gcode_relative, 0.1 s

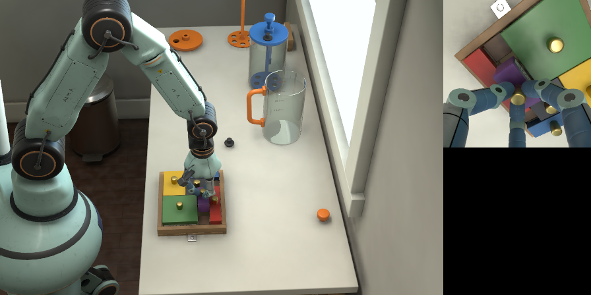R 340 -137 89, -1 0 -100, 5 100 0, 11, tips 0 -12 146, 12 7 146, -12 7 146. Base. Camera -194 -1159 1350, 36 63 -69, 86 -50 0

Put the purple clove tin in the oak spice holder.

G91 G1 X0.1 Y0.0 Z-2.5 A0.0 B0.0 C0.0 S8.4
